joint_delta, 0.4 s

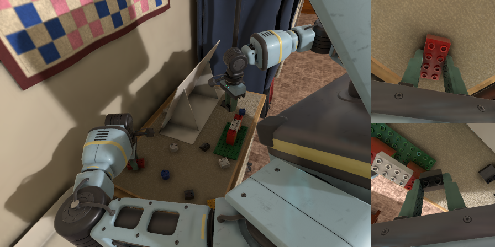R joints 126 25 -105 93 97 -78 -14, 527 -103 117, 0 -1 -100, 99 -16 0, 30. L joints 100 49 -81 83 79 -84 -82, 567 339 31, 0 0 -100, -90 43 0, 30. Torso joints 395. Base. Camera 51 396 668, 63 -36 -69, -55 -83 -7

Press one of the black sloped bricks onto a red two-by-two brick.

R492534505587472502204471 L500500500500500500500470 B500500500
